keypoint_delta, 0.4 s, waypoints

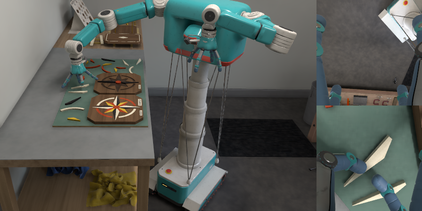R -383 765 1521, 8 100 4, 46 0 -89, 14, tips 0 -14 111, 92 0 112, 0 14 111, -96 0 109. L 225 500 1238, 0 100 0, -82 0 57, 126, tips 0 73 123, 73 0 123, 0 -73 123, -73 0 123. Base. Camera 793, 3 50 87, 100 -5 0

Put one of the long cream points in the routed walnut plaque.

R499516501498500504502500496t500500500i504500496m500500500r499500499 L500500500 B500500500
